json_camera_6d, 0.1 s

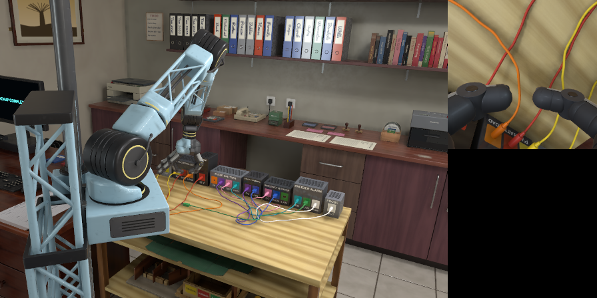R -180 114 1771, -11 95 29, -97 -4 -24, 20, tips 0 -22 157, 30 125 157, 0 20 160, -30 124 157. Base. Camera 1565, 4 -95 -31
{"arm": {"position": [-0.180, 0.114, 1.771], "rotation": [0.218, 0.310, -0.925, -0.969, -0.043, -0.243], "gripper": 0.020, "thumb": [0.000, -0.022, 0.157], "index": [0.030, 0.125, 0.157], "middle": [0.000, 0.020, 0.160], "ring": [-0.030, 0.124, 0.157]}, "base": [0.000, 0.000, 0.000]}

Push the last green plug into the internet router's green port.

{"arm": {"position": [-0.173, 0.125, 1.736], "rotation": [0.448, 0.288, -0.846, -0.889, 0.037, -0.457], "gripper": 0.020, "thumb": [0.000, -0.022, 0.157], "index": [0.030, 0.124, 0.157], "middle": [0.000, 0.020, 0.160], "ring": [-0.030, 0.125, 0.157]}, "base": [0.000, 0.000, -0.001]}
